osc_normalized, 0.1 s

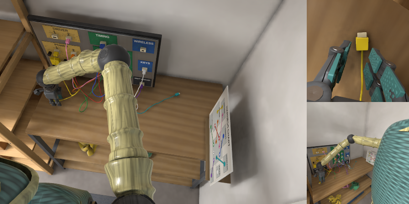R 802 98 795, 8 5 -100, 98 -17 7, 36. Camera 33 -214 1954, 49 -17 -85, -21 -98 8

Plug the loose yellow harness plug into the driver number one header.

[0.004, -0.005, -0.026, 0.000, 0.000, 0.000, 0.36]
